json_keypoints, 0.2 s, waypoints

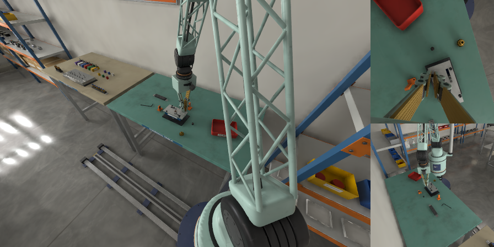R 700 -54 81, 0 0 -100, -17 99 0, 9. Base. Head -21 48. Camera 54 182 686, 63 -24 -74, -35 -94 0
{"arm": {"points": [700.1, -54.0, 201.2, 702.9, -68.3, 81.2, 698.0, -39.6, 81.2]}, "base": [0.0, 0.0, 0.000], "head": [-0.359, 0.834]}

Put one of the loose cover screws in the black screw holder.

{"arm": {"points": [700.1, -54.1, 203.2, 707.5, -64.9, 83.2, 693.4, -42.9, 83.2]}, "base": [0.0, -0.1, 0.000], "head": [-0.356, 0.831]}
